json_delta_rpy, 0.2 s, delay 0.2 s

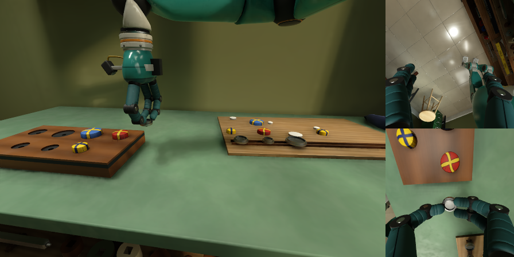R 504 -199 82, 0 -1 -100, 66 -75 1, 14, tips 0 -17 130, 12 14 130, -12 14 131. L 272 425 312, -1 1 -100, 12 -99 -1, 126, tips 0 75 145, 12 -74 147, -12 -74 147. Base. Head -40 21. Camera 171 -60 198, 71 -60 -36, -64 -77 0

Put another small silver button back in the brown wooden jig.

{"right": {"position": {"x": 20.8, "y": 44.0, "z": -1.2}, "grip": 0.00}}
